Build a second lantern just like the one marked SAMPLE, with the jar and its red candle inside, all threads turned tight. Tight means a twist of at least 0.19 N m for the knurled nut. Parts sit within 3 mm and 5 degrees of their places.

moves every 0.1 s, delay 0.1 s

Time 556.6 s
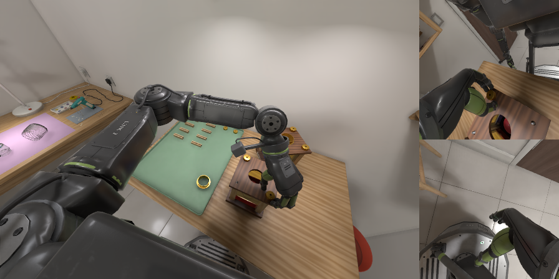C548 R571746184464576554550565443096t515488623i521606624m504606625r487607622l472604602e561619170 L549602285499600500444499583030t515476624i524431625m506431625r490460561l478460557e467554328 E519548

L499499500500461499500r500500502
L499499500500465500500r500500502l500500501
L499500499500465500500r500500502e500494499
L500500499500463500500r500500502e505522502
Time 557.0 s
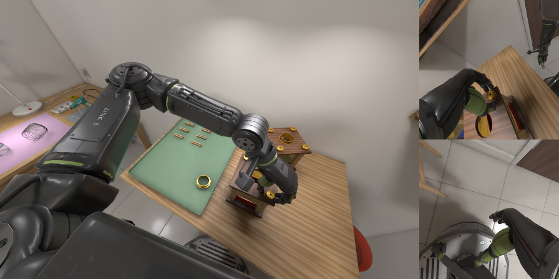C548 R571746184464576554550565443096t515488623i521606624m504606625r487607622l472604602e561619170 L549602285500600500407500536030t515476624i524431625m506431625r490460564l478461559e460541329 E519548

L501499500500459500500e514526502
L501499502500455500500r500500501
L501499501500452500500
L501499500500452500500
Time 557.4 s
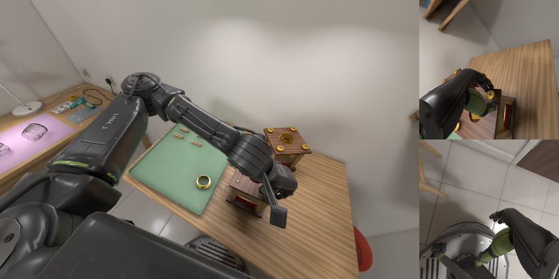C548 R571745184464576554550565443096t515488623i521606624m504606625r487607622l472604602e561619169 L549602285500600500403500477030t515476624i524431625m506431625r490460566l478461560e466548328 E519548

L500499500501455500500t500495500i500504500m500505500e546491487
L500499501501466501500
L499500501501479501500t500495500i500504500m500505500e523494491
L498500502500490501500t500499500i500499500m500501500
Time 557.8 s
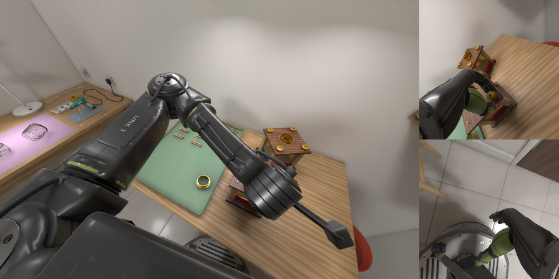C548 R571746184464576554550565443096t515488623i521606624m504606625r487607622l472604602e560619170 L549602285501600500435500424024t515473624i524434625m506434625r490460566l478461560e482547324 E519548

Lt501485496i499506498m500507497r500500499l501500499
Lt503471489i498513496m500514494r500500497l501500497
L499500501501502500500t504465484i498517494m499517492
L500500501500512500500t503468485i498514495r500500497
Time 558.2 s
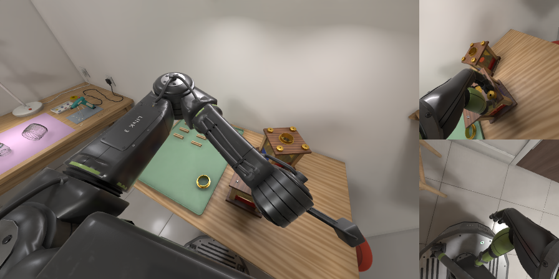C548 R571746185464576554550565443096t515488623i521606624m504606625r487607622l472604602e561619170 L549602285500600500442500418018t516469624i523436624m506436625r490460565l479461559e485546323 E519548

L499499501500524500500t502470487i498514495r500500497l501500497
L499499501500536500500t502473489i498513496m500514494
L499500502499545500500t501476491i498512497m501513495r500500497e457500511
L498499501499547500500t500479492i498510497m501511496r500499497l500500498
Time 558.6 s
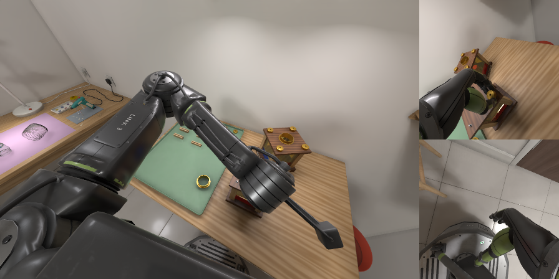C548 R571746185464576554550565443096t515488623i521606624m504606625r487607622l472604602e561619170 L549602285500600500419500441016t516468624i524437624m505437625r490460561l479461555e476546326 E519548

L498499501500547499500t500484495i499507498m501508497l500500498
L499500500499543499500t499487496i499506498m500507497r500499498l500500498e475492502
L499500501499538499500t499489497m500506498r499499498l500499498
L499499501499536499500t499491497i499504499
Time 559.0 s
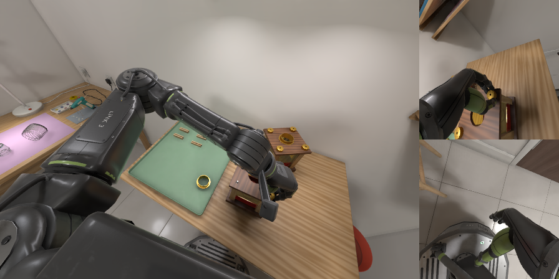C548 R571746184464576554550565443096t515488623i521606624m504606625r487607622l472604602e561619170 L549602285499600500400499505017t516469624i524437625m506436625r491459558l479461553e462544329 E519548

L499499500499536500500t500489497i499505499m500507498r499499499
L499499500499536500500t501486496i499507499m500509497r500498499l500499499e505530502
L499500501500539499500t501484495i499508498m500510496
L499500501500544499500i499507498m500509496
